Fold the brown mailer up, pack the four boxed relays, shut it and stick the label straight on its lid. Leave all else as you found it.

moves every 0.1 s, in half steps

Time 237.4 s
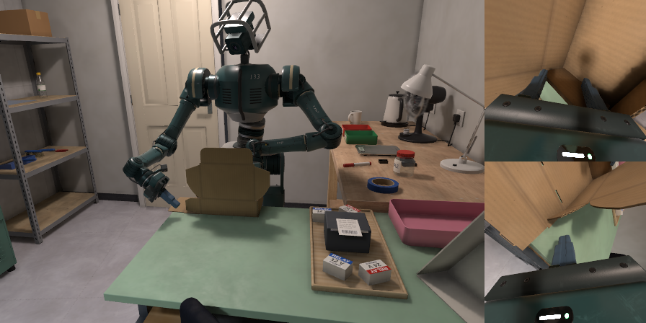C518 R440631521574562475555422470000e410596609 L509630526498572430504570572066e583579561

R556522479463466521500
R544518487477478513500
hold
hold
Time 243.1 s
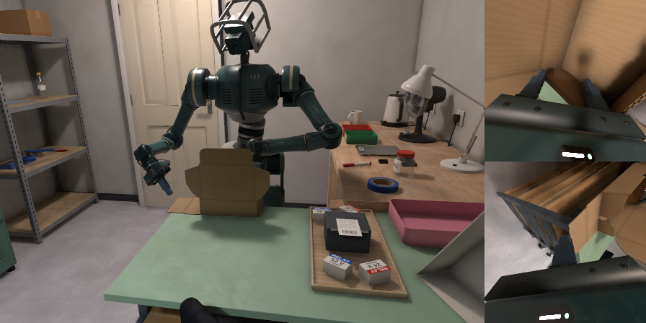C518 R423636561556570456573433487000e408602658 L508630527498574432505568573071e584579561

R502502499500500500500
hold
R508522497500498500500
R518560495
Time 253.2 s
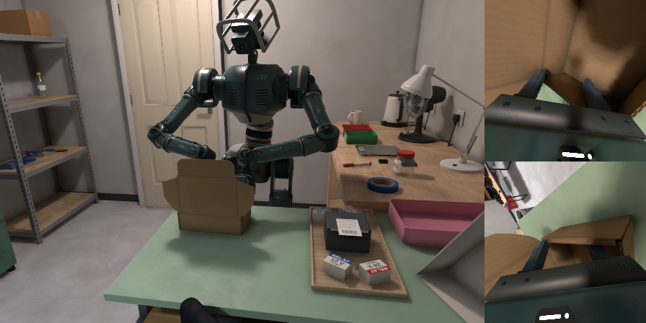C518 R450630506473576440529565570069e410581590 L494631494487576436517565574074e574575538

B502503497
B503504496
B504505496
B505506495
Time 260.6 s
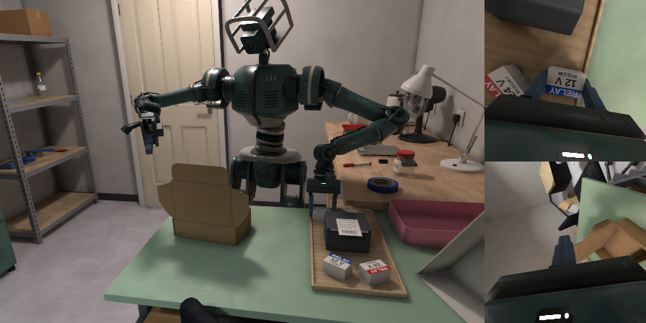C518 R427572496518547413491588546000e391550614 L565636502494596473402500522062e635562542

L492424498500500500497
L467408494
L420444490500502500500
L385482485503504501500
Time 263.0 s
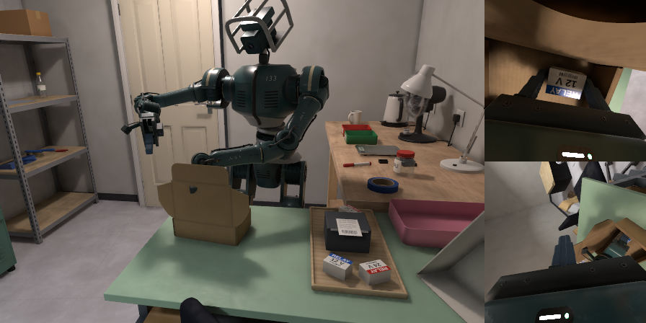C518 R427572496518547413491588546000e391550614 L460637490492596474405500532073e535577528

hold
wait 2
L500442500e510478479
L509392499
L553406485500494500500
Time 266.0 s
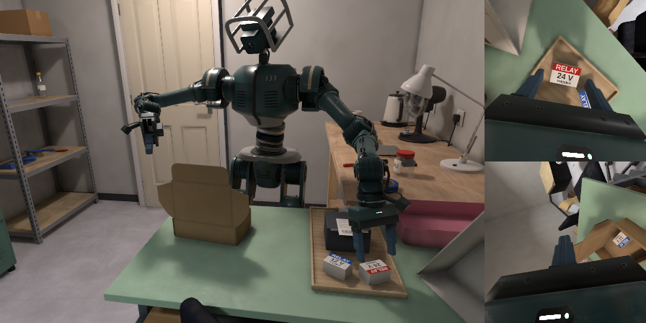C518 R427572496518547413491588546000e391550614 L580624426508596474404500472079e594566513

L499528496500502500500
L499552491500504500500
L500554493
L499542496500500500497
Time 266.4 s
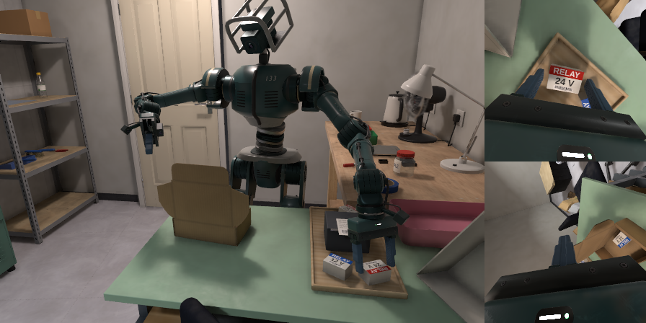C518 R427573496518547413491588546000e391550614 L580633425507596474404500473079e589567512

L500522500
L500508500
hold
hold
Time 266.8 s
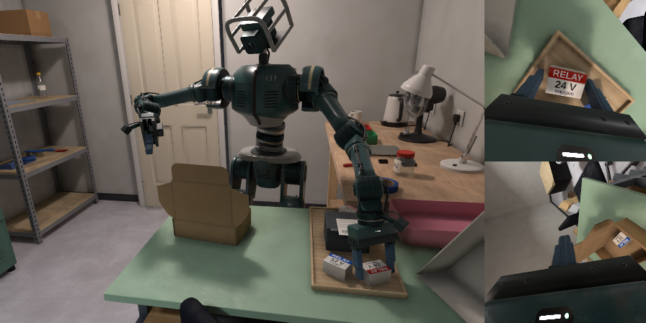C518 R427572496518547413491588546000e391550614 L581636425507596474404500473079e587567512

hold
L500500500500500500497
L500500500
L500500500500500500497
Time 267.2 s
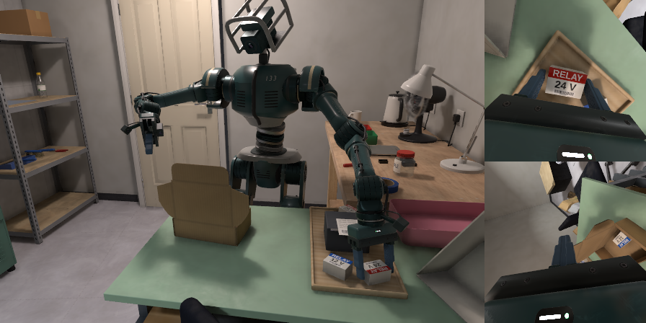C518 R427572496518547413491588546000e391550614 L580636425507596474404500473073e587567512

hold
L500500500500500500497
L500500500
L500500500500500500497
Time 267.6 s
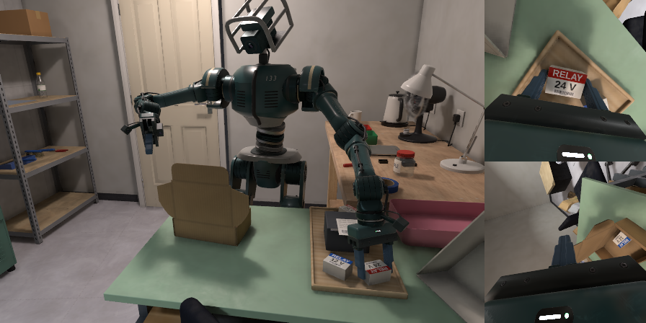C518 R427572496518547413491588546000e391550614 L580636425507596474404500473067e587567512

hold
L500500500500500500497
L500500500
L500500500500500500497
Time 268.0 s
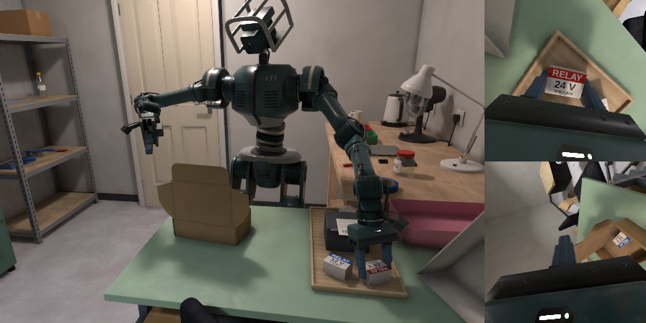C518 R427572496518547413491588546000e391550614 L580636425507596474404500473062e587567512

L500494500
L497450502
L493400505e554476504
L483386514500504500500
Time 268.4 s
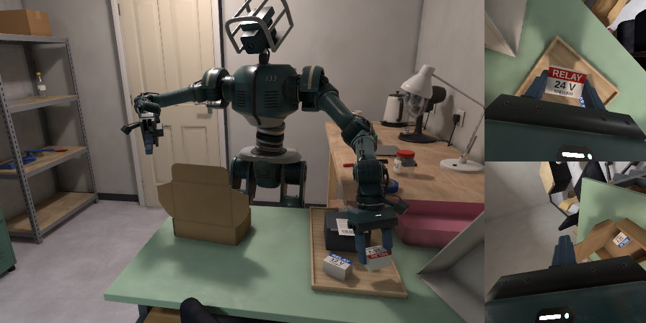C518 R427572496518547413491588546000e391550614 L579622425507596473404500473061e593565512

L468402527500508500500
L439442549500514500500
L413476572500520500500
L400496584500522500500
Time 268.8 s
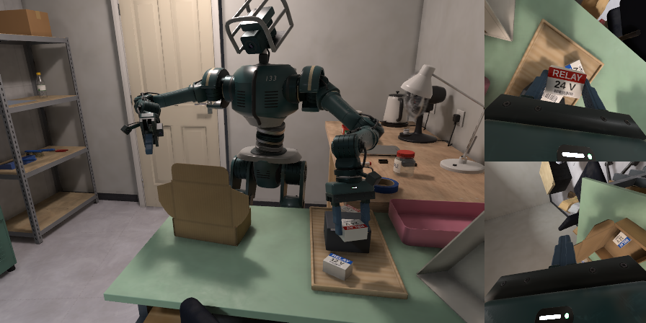C518 R427572496518547413491588546000e391550614 L565611437505596472401500485061e601566515

L399498586500524500500
L395500587503524501500e498516508
L395498587503524501500
L395498587503524501500
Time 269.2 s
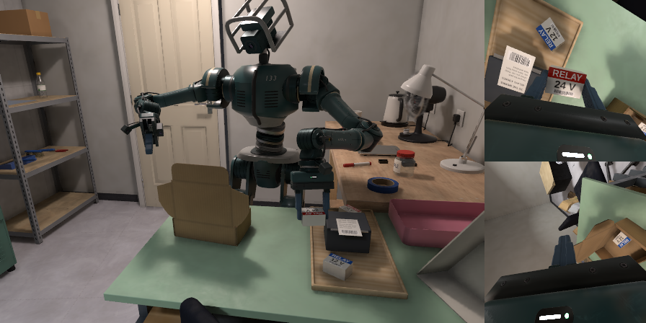C518 R427572496518547413491588546000e391550614 L543611456500596472400501502061e601570517

L396500586501524502500
L396500581500522500500
L395502577500520500500
L389508572501516502500
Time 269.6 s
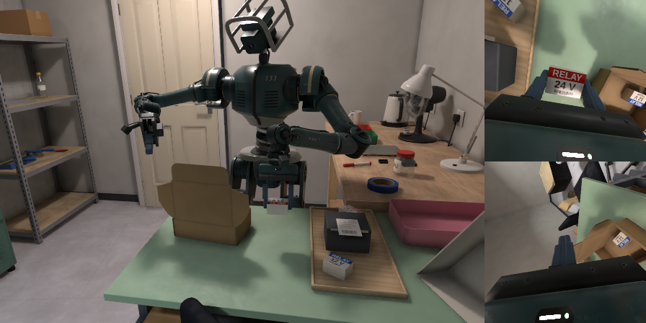C518 R427572496517547413491588546000e391550614 L521611473495596472402500518061e592575517

L386512564501510502500
L384514561502508499500e409512495
L384514561500510500500e406508497
L385514559500510500500e404508505
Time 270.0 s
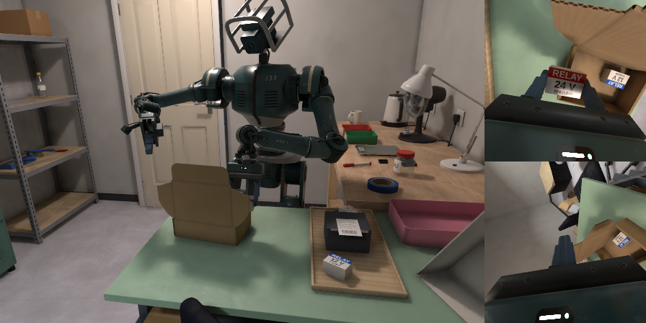C518 R427573496517547413491588546000e391550614 L496615487494596473403500525061e573578516

L385516559501508502500e401508512
L383514559501508502500e399502519
L387518558500508500500e401498525
L403542550498506501500
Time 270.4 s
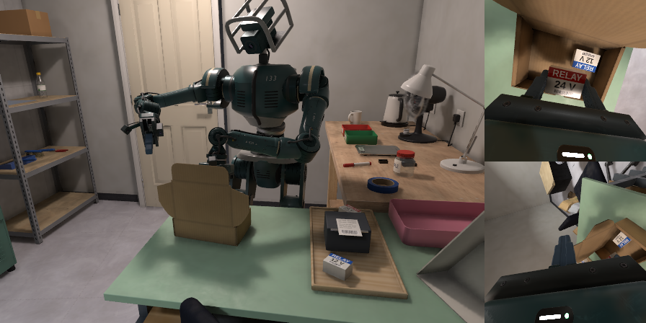C518 R427572496517547413491588546000e391550614 L471619499492596474405500530061e551579520

L425570535498504501500
L459586518
L486584505501502502512
L502556499
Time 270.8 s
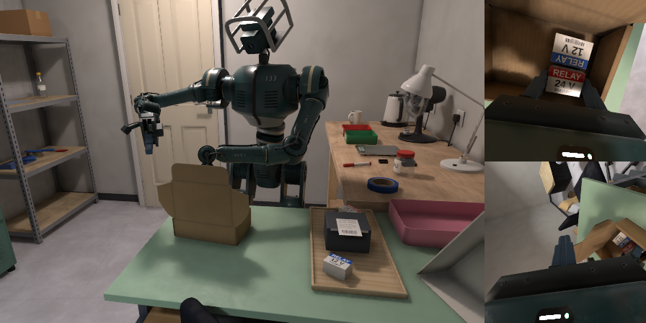C518 R427572496518547413491588546000e391550614 L464636503492596474405500532069e542582527

L502524499
hold
hold
hold
L503440501
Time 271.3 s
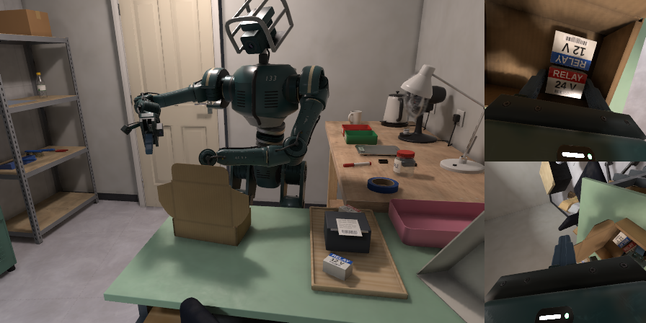C518 R427572496518547413491588546000e391550614 L464637503491596474405500532073e542583528

L509390496e507466468
L550410473500504500500e547474458
L597464450499510498500e594496460
L625494438500512500500e623506467
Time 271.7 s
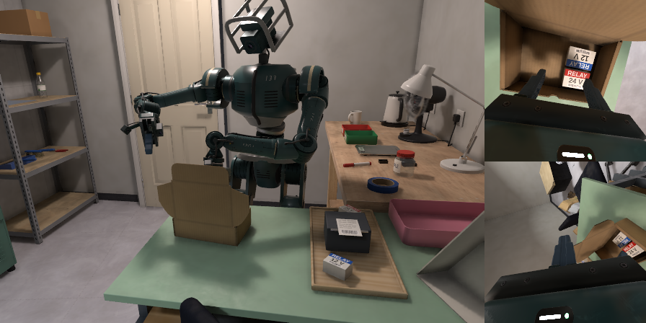C518 R427573496518547413491588546000e391550614 L474621497490596474406500535073e553579520

L631500436500512500503
L627500437500514500500
L627500437502514499500
L627500437502512499500
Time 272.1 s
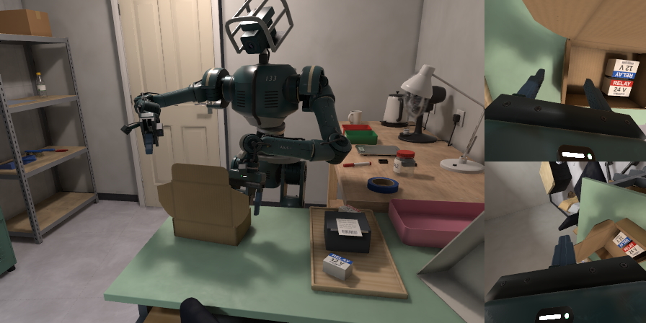C518 R427572496518547413491588546000e391550614 L501621484487596476410500544076e580579517

L626502435499512498500
L618502424499514498500e589468506
L607500412500514500503e567464502
L598498399500514500500
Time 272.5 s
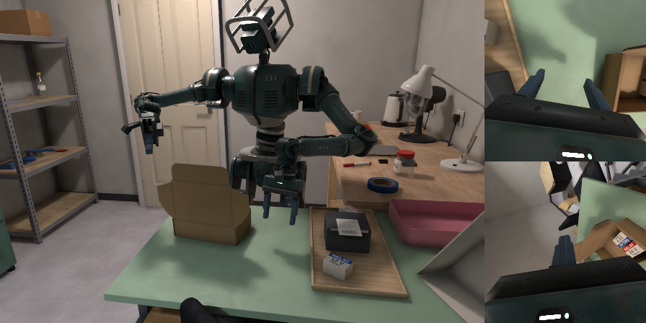C518 R427572496518547413491588546000e391550614 L527621467485596477415500553077e599573518

L592500393500514500504
L588500391500514500500
L588502391499516498500
L586510402499516498500
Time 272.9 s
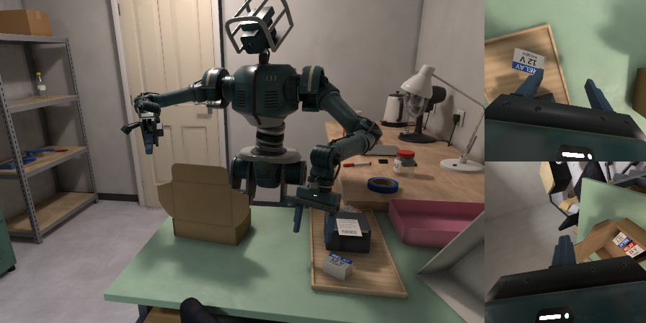C518 R427572496517547413491588546000e391550614 L546621444483596479422500562081e600568516

L583520416498514501500
L556520444498510501500
L523510477499504498500
hold
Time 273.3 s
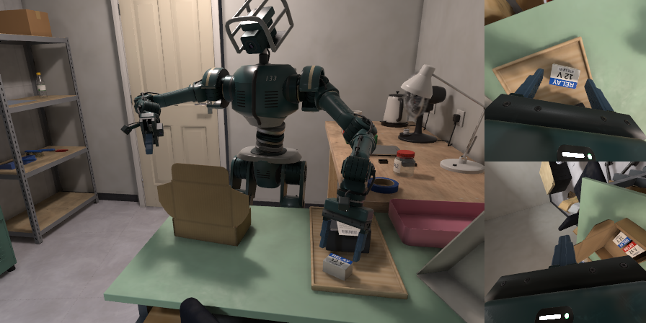C518 R427572496517547413491588546000e391550614 L559624431481596480426499568081e594565512

L498500501
hold
L498522501
L497546502
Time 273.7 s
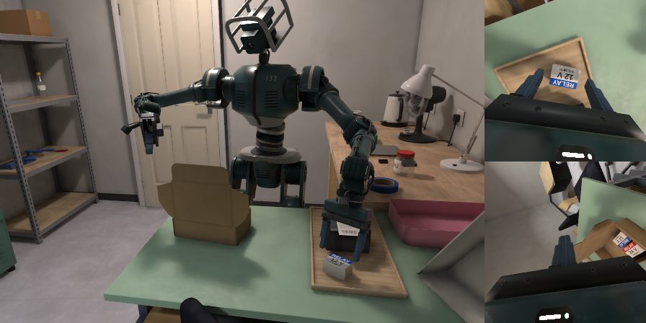C518 R427572496518547413491588546000e391550614 L558626431482596480426500567081e594566513

L497554502
L499546498500500500497
L500530500
L500512500499500498497
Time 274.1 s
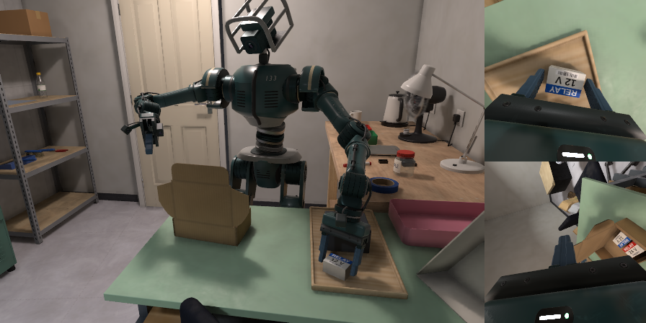C518 R427572496518547413491588546000e391550614 L558635431482596480426500568078e590569513

L500502500
L498500501498500501497
L500500500
L500500500500500500497
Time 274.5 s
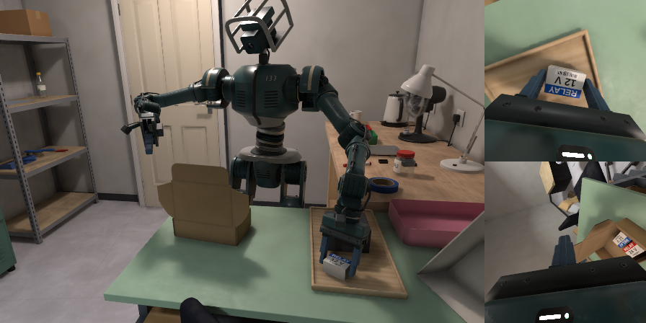C518 R427572496518547413491588546000e391550614 L558636432482596479426500567072e590569513

hold
L500500500500500500497
hold
L500500500500500500497
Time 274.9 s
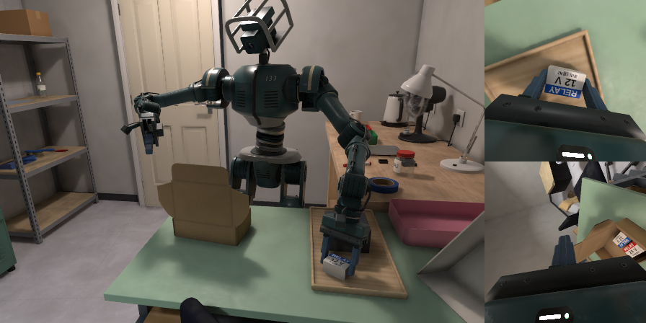C518 R427572496518547413491588546000e391550614 L558636432482596479426501567066e590569513

L498492501
L493446505500500500497
L484404516500498500500e546470500
L458420548500490500500
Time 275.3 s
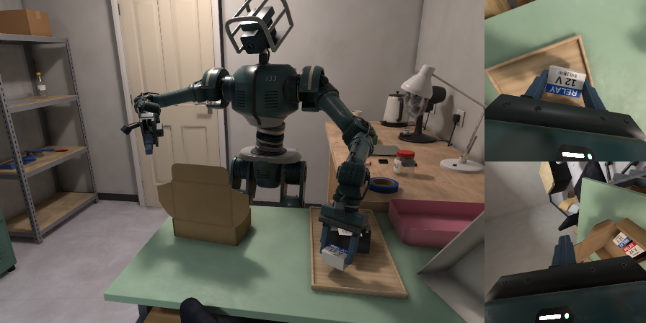C518 R427572495518547413491588546000e391550614 L556625433482596479426501567061e595566513

L432466581502482499500
L417490598503478501500
L415490602501476502500
L413492606500474500500
